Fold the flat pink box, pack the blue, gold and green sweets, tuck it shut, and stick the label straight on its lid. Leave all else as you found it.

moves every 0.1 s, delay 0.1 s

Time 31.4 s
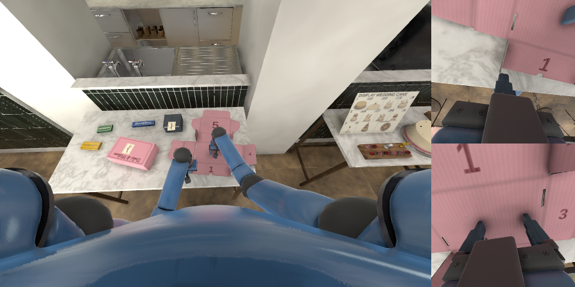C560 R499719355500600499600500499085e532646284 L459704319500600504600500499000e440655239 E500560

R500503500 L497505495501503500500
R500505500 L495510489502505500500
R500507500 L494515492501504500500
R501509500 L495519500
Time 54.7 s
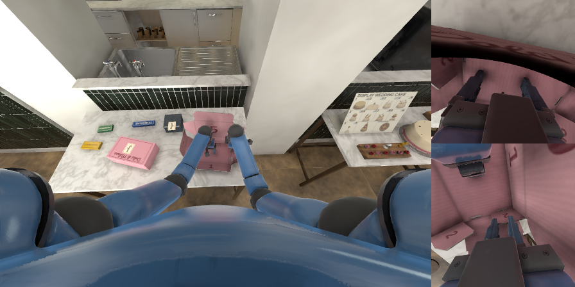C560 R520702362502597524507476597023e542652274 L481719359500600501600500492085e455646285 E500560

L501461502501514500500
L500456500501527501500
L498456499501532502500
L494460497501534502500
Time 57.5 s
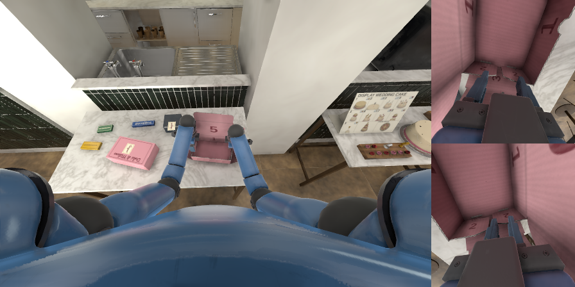C560 R520702362501597524507476597024e542652273 L460700359500600500492500400063e447649281 E500560

L500512502
L499512503501501500500
L499511503501502500500
L499510501
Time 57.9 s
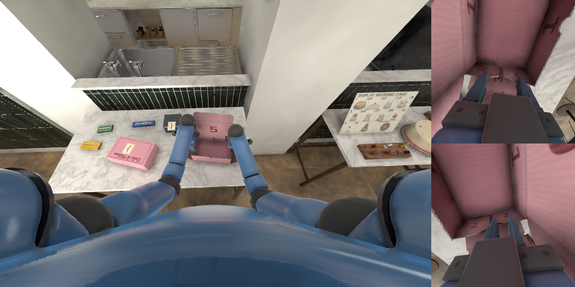C560 R519702362501597524507476597023e542652273 L461700361500600500491500400063e447648283 E500560

hold
hold
R501492498
R500477496498502500532
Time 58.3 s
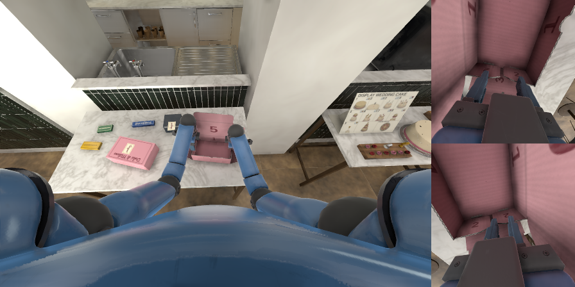C560 R520702362502597523507477597024e542652272 L461701361500600500490500401063e448648283 E500560

R499467496498506502500
R499465495497511505500
R502467494495519507500
R507470494493524509500
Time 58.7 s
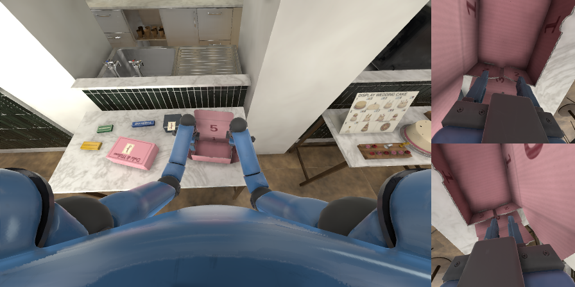C560 R520687359499598520521481596030e542651273 L461701361500600501490501401063e447648282 E500560

R518479496493526510500
R528490497493526511500
R532497498493526511500
R533499499493526510500
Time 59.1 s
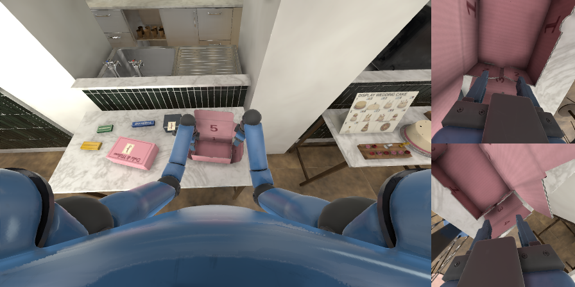C560 R529679357489599511559497581056e545651276 L461701361500600501490501401063e447648282 E500560

R533500500494526510500
R532501500496526511500
R532502500496526511500
R531505500494526510500
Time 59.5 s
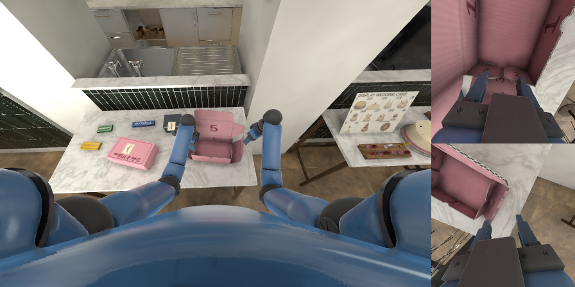C560 R544679356477597510585515550056e551651276 L461701361500600501490501401063e447648282 E500560

R523515500491526510500
R513526500490526510500
R503532501491526510500
R497534501493524510500
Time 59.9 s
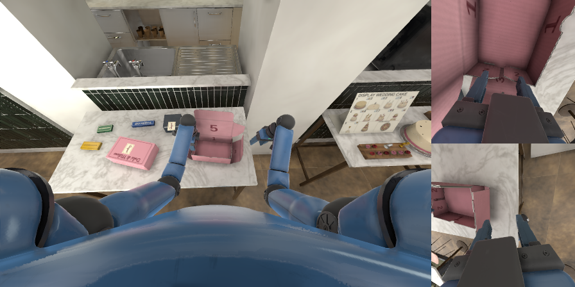C560 R553687356465593509594534509056e555651275 L460701361500600501490501401063e447648282 E500560

R495535501496514506500
R496533501499505501500
R498520501
hold
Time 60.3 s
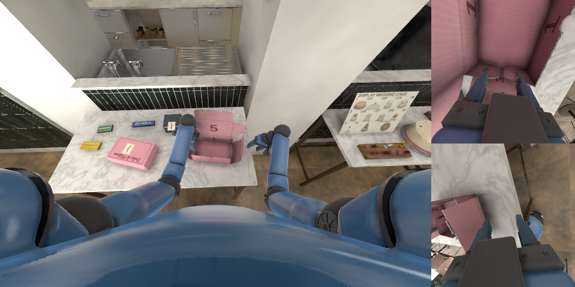C560 R551702356460591511591541490056e555652272 L461701361500600501490501401063e447648282 E500560

R499500501
hold
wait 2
R500500500
R500498499
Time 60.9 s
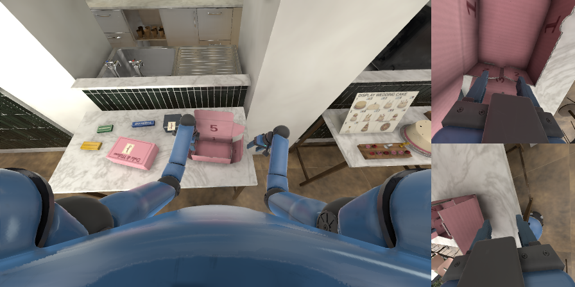C560 R551702356461591511591541491056e555652272 L461701361500600501490501401063e447648282 E500560

R499498499
hold
hold
hold
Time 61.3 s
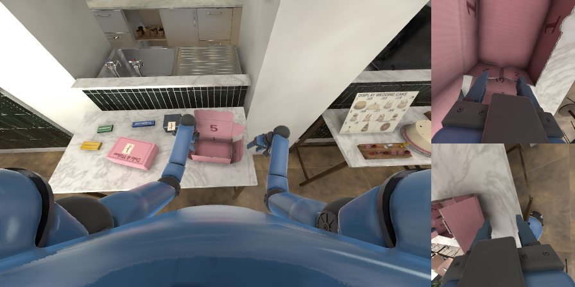C560 R551702355461591511591541491056e555652272 L461701361500600501490501401063e447648282 E500560

R484501502502501502500
R467500504504502504500
R461495504505502504500
R460491505506503503500
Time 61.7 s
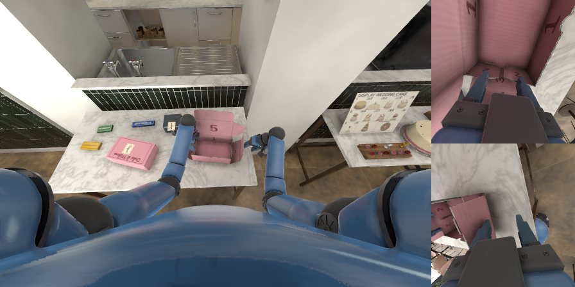C560 R542701356457589516589544491055e553653269 L460701361500600501490501401063e447648282 E500560

R459493505506503502500
R459498505506503501500
R463502504505503500500
R470502504504502499500
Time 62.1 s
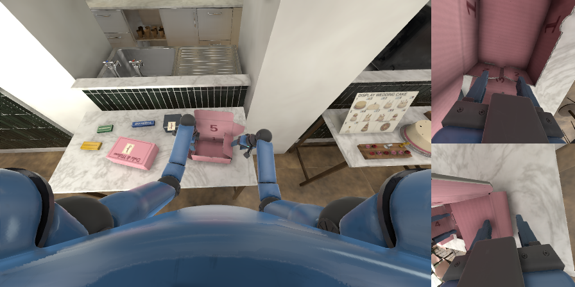C560 R524699358457586526588547491055e550654264 L460701361500600501490501401063e447648282 E500560

R478502503503501499500
R485504502502501497500
R491507502500500491500
R496509501498500485500
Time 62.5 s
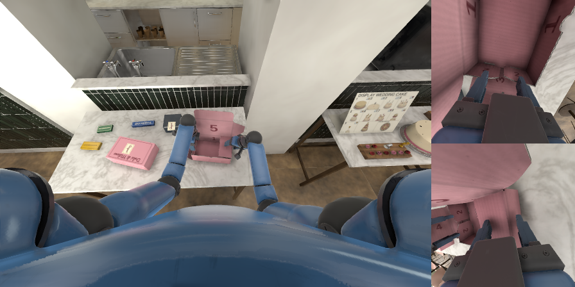C560 R516700359461587530590543491055e548654262 L460701361500600501490501401063e447648282 E500560

R498511501497500482500
R499513501498500482495
R501514501499500482500
R502516500500500482487
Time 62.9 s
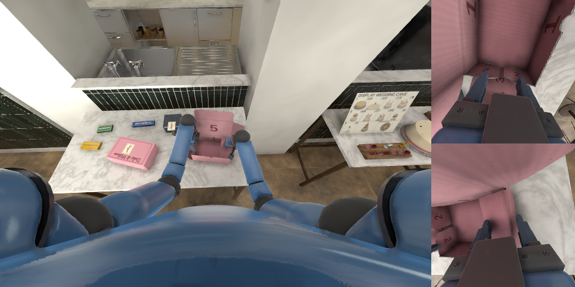C560 R515705359485595528598518490056e545654265 L461701361500600501490501401063e447648282 E500560

R503518501503501486500
R504519500507501491489
R504519499508500495500
R503519500506500498493 L499508497
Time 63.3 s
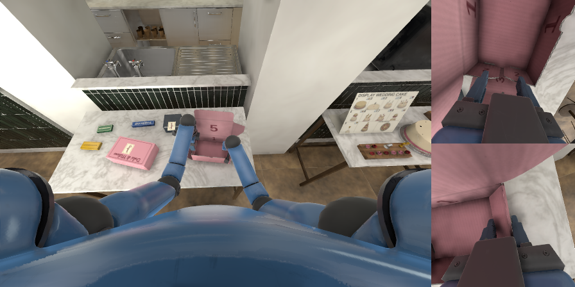C560 R517712359503594535599501489037e543654265 L461701361500600501490501401063e447648282 E500560

R504516500503500499500
R504515500501500500490
R506511500500500500487
R507510500500499500490
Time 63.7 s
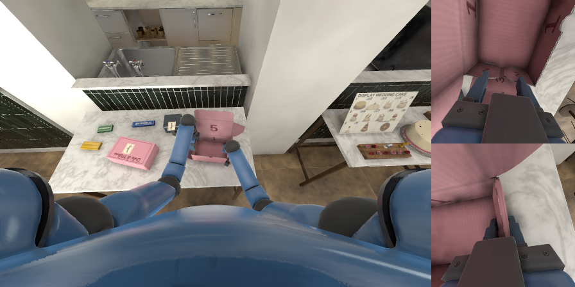C560 R519716359505592539599500489024e544654263 L461701362500600501490501401063e448648283 E500560

R507507500501499500490
R507504500501499500490
R505502500501499500492
R504500500
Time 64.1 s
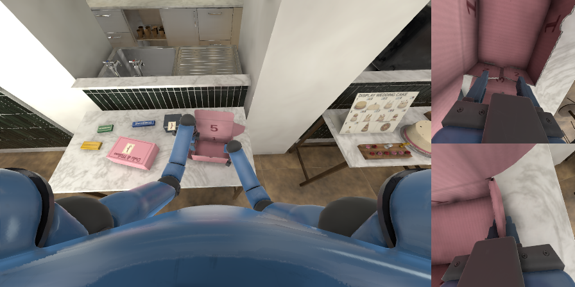C560 R520716358504592538599500489014e545654261 L461701361500600501490501401063e448648282 E500560

hold
hold
hold
hold
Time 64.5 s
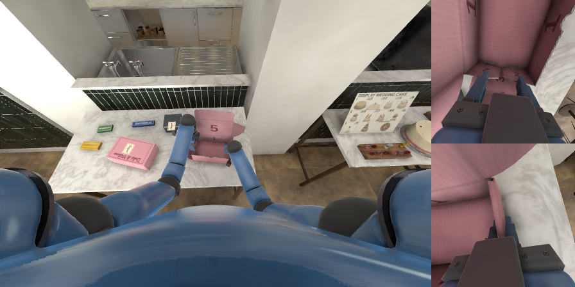C560 R520716358504592538599500490013e545654261 L461701361500600501490501401063e448648282 E500560

hold
hold
R503504501500500500508
R503508501
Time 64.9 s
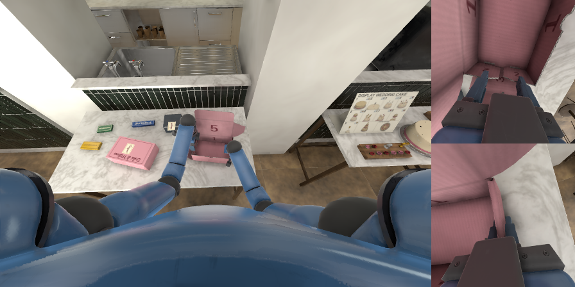C560 R520716358504592538599500490013e545654261 L461701361500600501490501401063e448648282 E500560

R502512501
R502515501
R502518501
R502518501
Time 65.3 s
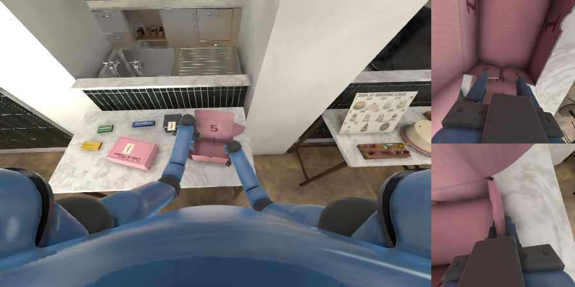C560 R520717359504592538599500489014e544654263 L461701362500600501490501401063e448648283 E500560

R502517502
R502516502502500500508
hold
hold
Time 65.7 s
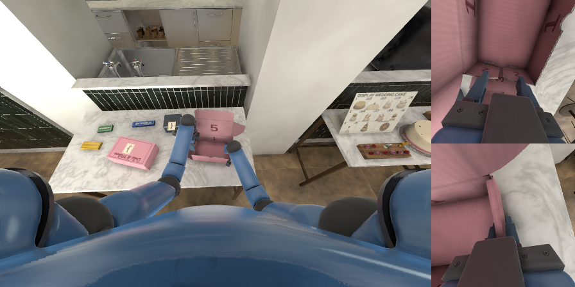C560 R520717359504593538599500489014e544654263 L461701362500600501489501401063e448648284 E500560

hold
hold
R501510502 L499493497
R500505502 L499478494499498499492
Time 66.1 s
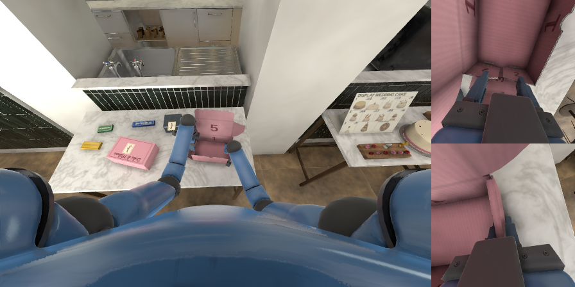C560 R520717359504593538599500489014e544654263 L461700361500600501489501401063e448648283 E500560

R499503502 L500467496501494498500
L500465496502488496500
L496466497502481494500
L491470499502476492500
